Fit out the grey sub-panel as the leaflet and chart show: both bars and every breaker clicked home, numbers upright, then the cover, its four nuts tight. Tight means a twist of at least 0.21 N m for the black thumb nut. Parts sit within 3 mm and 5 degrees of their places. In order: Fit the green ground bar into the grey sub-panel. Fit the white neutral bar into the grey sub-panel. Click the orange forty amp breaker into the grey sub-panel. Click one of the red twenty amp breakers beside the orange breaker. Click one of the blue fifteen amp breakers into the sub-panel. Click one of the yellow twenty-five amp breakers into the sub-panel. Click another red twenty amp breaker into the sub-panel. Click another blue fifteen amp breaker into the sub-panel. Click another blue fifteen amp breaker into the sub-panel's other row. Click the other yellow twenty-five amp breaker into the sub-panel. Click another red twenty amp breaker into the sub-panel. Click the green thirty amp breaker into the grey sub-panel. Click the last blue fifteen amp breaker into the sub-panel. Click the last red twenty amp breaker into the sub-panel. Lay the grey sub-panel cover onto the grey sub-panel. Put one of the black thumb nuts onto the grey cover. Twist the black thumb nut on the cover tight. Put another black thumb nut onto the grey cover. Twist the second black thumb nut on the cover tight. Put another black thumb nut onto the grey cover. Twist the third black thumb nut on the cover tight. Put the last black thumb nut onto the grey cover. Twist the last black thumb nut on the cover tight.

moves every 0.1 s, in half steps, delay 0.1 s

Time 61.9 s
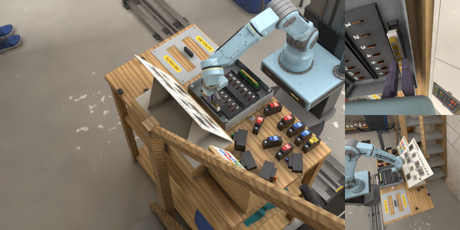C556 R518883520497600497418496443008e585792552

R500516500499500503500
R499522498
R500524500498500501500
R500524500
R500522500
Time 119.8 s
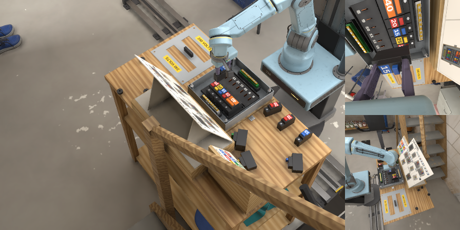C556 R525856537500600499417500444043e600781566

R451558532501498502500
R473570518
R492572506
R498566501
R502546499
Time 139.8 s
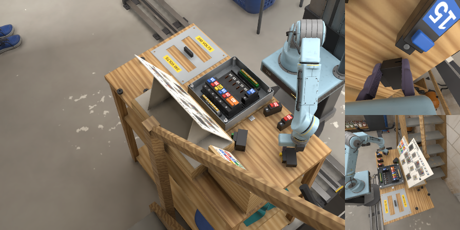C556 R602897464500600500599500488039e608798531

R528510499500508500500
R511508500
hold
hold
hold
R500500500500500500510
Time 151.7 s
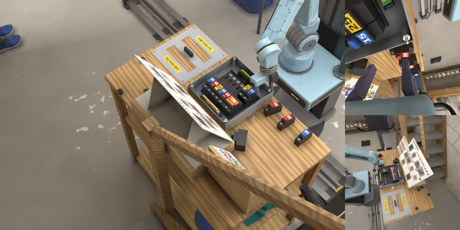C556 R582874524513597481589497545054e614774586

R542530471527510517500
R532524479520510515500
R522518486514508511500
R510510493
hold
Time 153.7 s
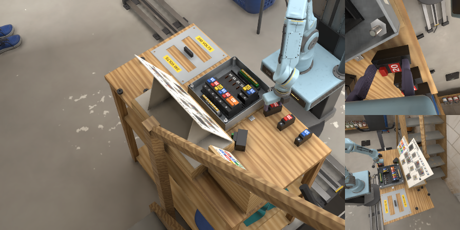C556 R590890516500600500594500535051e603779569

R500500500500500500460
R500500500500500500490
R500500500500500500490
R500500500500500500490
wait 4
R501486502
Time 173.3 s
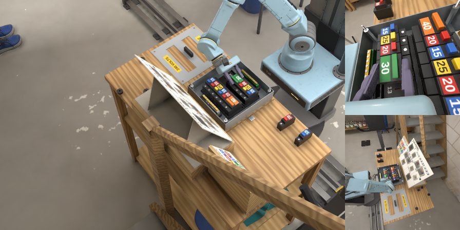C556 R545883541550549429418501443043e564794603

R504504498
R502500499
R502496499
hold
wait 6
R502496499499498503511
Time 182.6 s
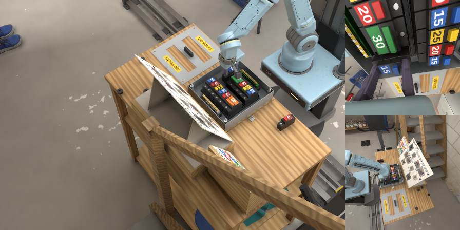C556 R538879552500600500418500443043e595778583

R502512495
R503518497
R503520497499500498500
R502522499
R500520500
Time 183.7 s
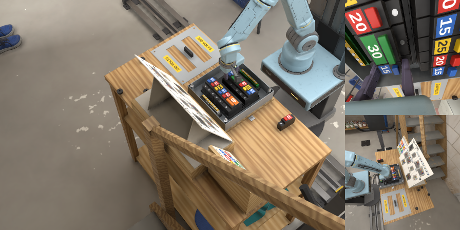C556 R539885550501600499418501443043e592780582

R500498500
R500494500
hold
hold
R500494500498500501511
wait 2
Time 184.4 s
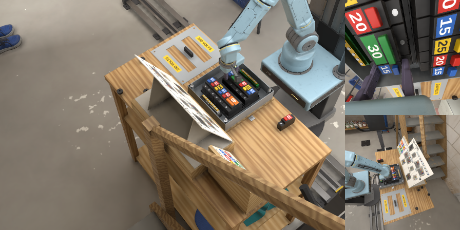C556 R539884550501600499418500443043e592780582

hold
R500498500
R500494500
R502482495
R508470488
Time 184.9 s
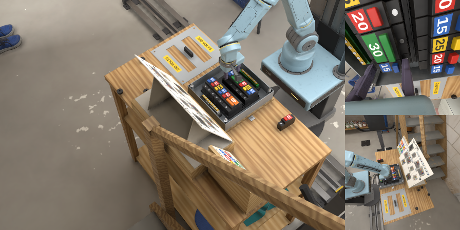C556 R539883550501600498418500443054e593779583

R521464473
R539466455
R557474436502502499500
R574486420502504499500
R582496412
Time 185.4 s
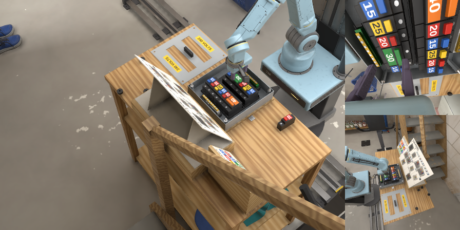C556 R547875540501600499417500444054e600777582

R582500412500502500500
R583504409
R583510409500502500500
R582516412500504500500
R583518411
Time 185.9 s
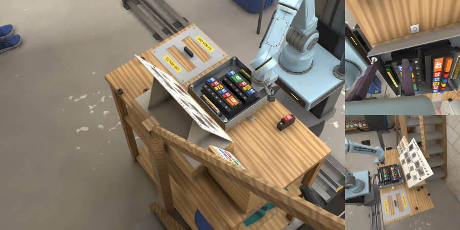C556 R569875516501600500416500446054e605777574

R579518415500502500500e494516450
R569518424
R552514440498502501500
R537510460
R520504480
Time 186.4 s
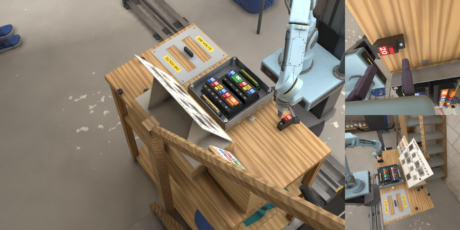C556 R589880494500600500415500448054e604782560

R507502491
hold
hold
hold
R497508503
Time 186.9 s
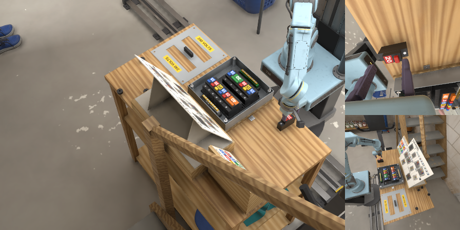C556 R592880492500600500415500448054e604783558

R496518506
R494528507
R496536506502500499500
R498536505
R502526504
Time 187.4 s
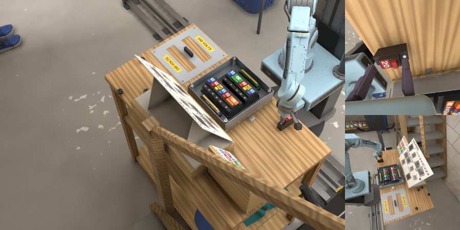C556 R591887493500600500415500448054e603784556

R504514505
R503506503
R503502501
hold
hold
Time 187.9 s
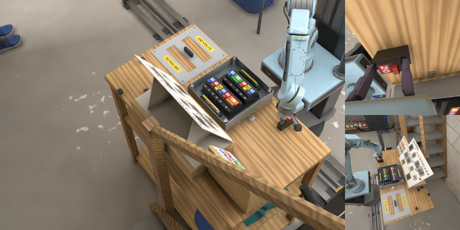C556 R591890494500600500415500448054e602785554

R499500498500500500460
R499500498500500500460
R500500500500500500460
R501500502500500500460
R500500500500500500490
R500500500500500500490
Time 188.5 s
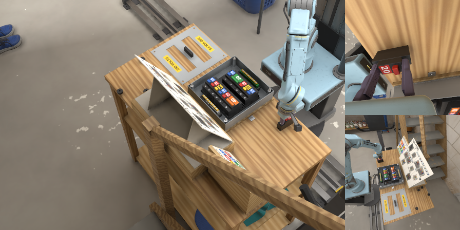C556 R591890494500600500415500448043e602785554

R500500500500500500490
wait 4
R497488503
R492474508
R481456521
R467442539500498500500
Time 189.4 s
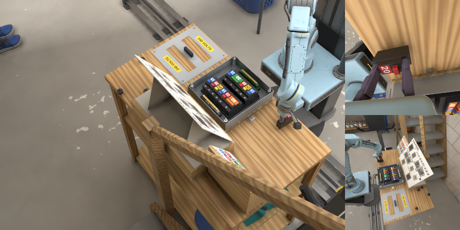C556 R590887495500600500415500448043e603784556

R448436560
R434434573500498500500
R426434580500498500500
R425436583
R424444586503498501500
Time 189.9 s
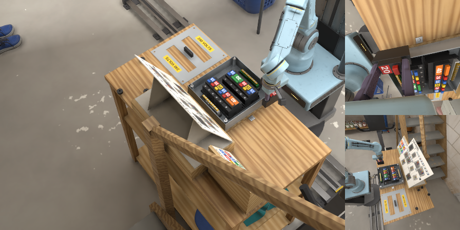C556 R574869513500600499416500446043e608777574

R422454586
R417468591500498500500
R414480592500496500500
R413490595
R414498594
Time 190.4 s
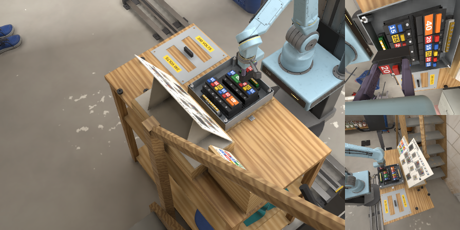C556 R552859538500600500417500444043e610775584

R424510586501498502500
R436524569
R458546544
R474564526502500499500
R490568511e459510496
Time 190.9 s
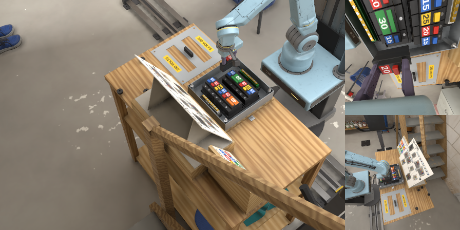C556 R535866556500600500418500443043e602776586

R497560503
R500544500
R501524497
R502510499
hold
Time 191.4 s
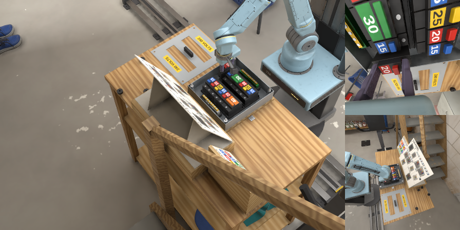C556 R534879557500600500418500443043e594778584

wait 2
R500500500
R501502497
R502508495499500498500
R504512494
R502516495497500499500
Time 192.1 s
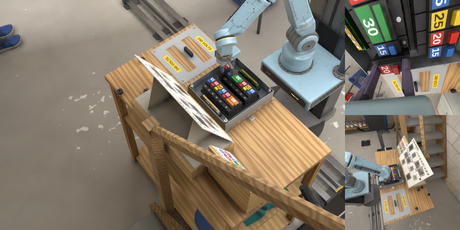C556 R535880556501600500418500443043e594779584

R503520497
R500522500
R500522500
R500516500
R500518500
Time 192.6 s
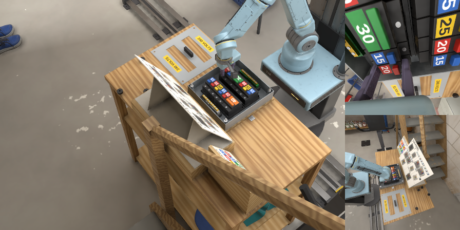C556 R535884555501600499418500443043e591780583

R501516502
R501514502
R501508502
R501502502
R501498502
R501496502
R501494502
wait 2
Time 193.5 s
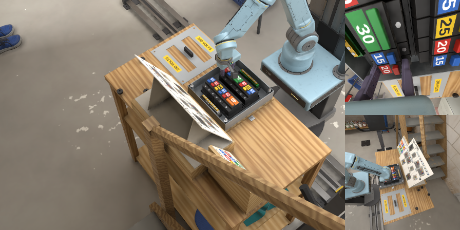C556 R535884555501600499418500443043e591780583

R501494502500500500511
hold
hold
R501498502
R501496502
R500492500
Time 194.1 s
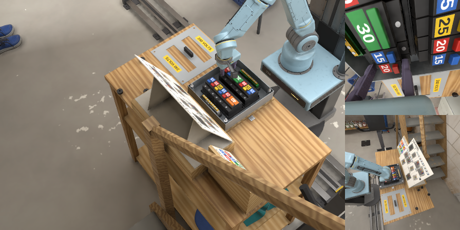C556 R535884555501600499418500443054e591780583

R501482493
R502468480
R507462466500500500471
R509460457501500502500
R510466454
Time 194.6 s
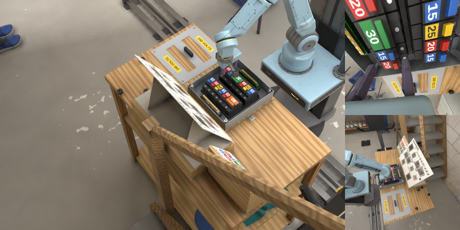C556 R536878551501600499418500443054e594779583

R509478461
R505490476
hold
R501500497
hold
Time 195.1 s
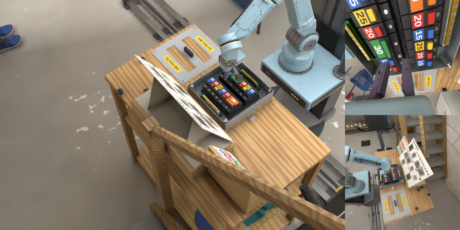C556 R537872543500600500418500443025e597778581

hold
B500497500
B500488500
B500477500
B500466500
B500456500
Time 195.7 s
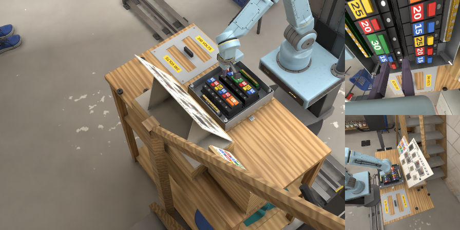C556 R535872547500600500418500443025e594778585

B500448500
B500443500
B501439500
B501438500
B500439500
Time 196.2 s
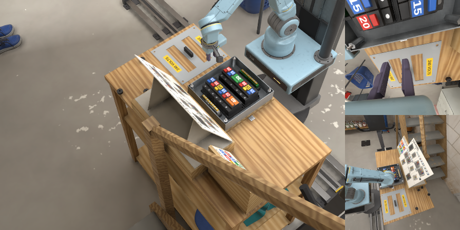C556 R518872570500600499418500443025e577778608

B500443500
B500449500
B500457500
B500467500
B500478500
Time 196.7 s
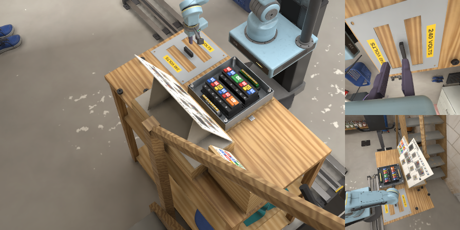C556 R501872595500600499418500443025e560778633

B501490500
hold
hold
hold
hold
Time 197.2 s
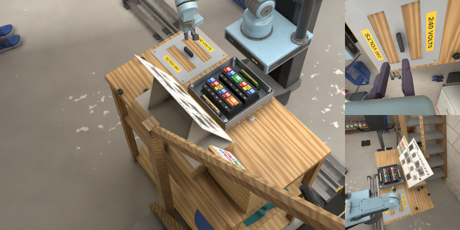C556 R497872600500600499418500443025e556778637

hold
R500510500
R498522501
R496538502
R496552502
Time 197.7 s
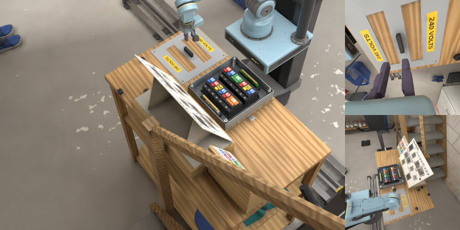C556 R497875600500600499418500443025e555779637

R494564501
R494568501
R496568502502500499500
R499560503
R502548504
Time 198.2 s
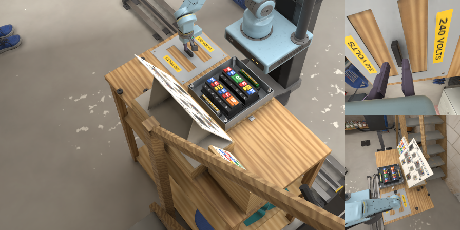C556 R496892600500600500418500443025e545783632

R503532503
R503516503
R503506503
hold
hold
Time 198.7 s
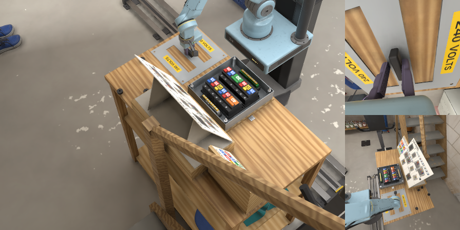C556 R497899601500600500418500443025e541786630

R500500500500500500475
hold
hold
hold
hold
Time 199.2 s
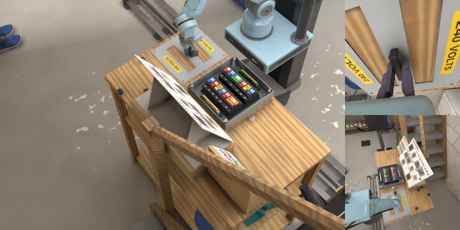C556 R497899601500600500418500443014e541786630

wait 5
R502500499
hold
R501500497
hold
hold
R500488500
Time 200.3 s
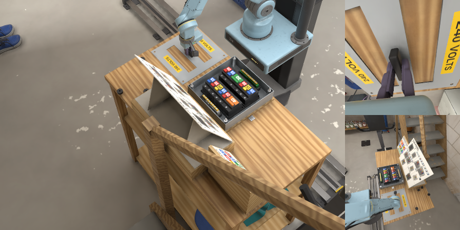C556 R497899601500600500418501443013e541786630

R502470499
R504446494
R511428484
R523420464
R538422442
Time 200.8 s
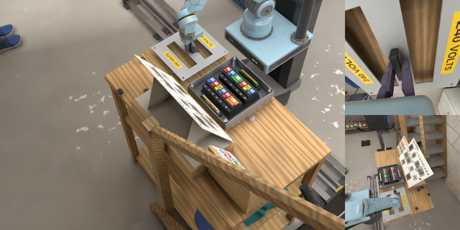C556 R498889599500600500418500443013e548782632

R551430421
R560438408
R564446402
R566454401
R567472399
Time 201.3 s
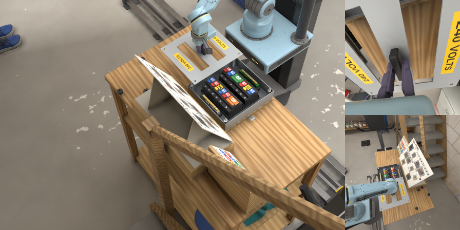C556 R512871577500600501418501443013e560779630

R568492396e497514458
R567510394
R566518397497500499500
R563524405
R553524420
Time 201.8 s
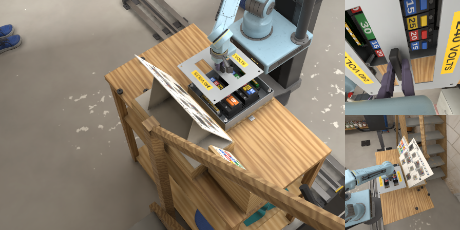C556 R531870548500600500418500443013e560783616

R535520445
R521514469
R506506489
hold
hold
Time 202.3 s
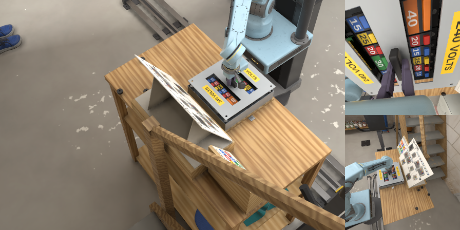C556 R540875535500600500418500443013e560788606

hold
R500498500
R500502500
R499506503
R499512503
R499518503
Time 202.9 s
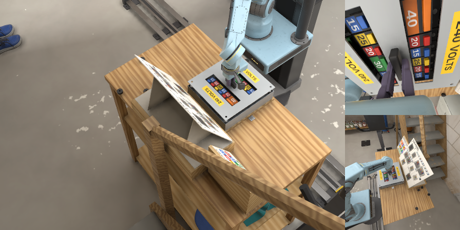C556 R539876535500600500418500443013e560788606

R501522502503498501500
R501520502
R500518500500500500500
R500514500
R500510500
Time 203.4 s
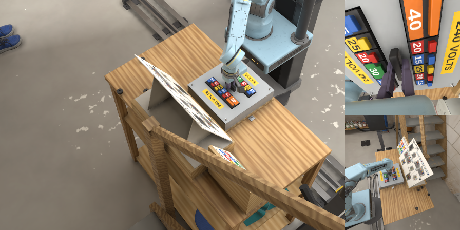C556 R539882535500600501418500443013e559789603

hold
hold
R500504500500500500510
R500504500500500500505
R500502500
